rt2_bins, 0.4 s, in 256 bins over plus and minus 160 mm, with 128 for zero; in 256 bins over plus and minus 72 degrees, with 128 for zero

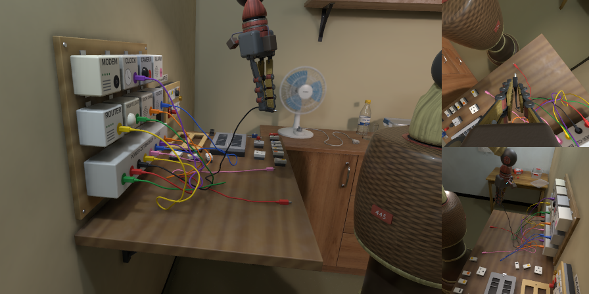R 450 -217 282, -17 12 -98, 88 46 -10, 11. Base. Camera 859 451 405, -38 -87 -31, -92 38 4

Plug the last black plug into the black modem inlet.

0 167 133 167 128 126 67 255 128 128 128
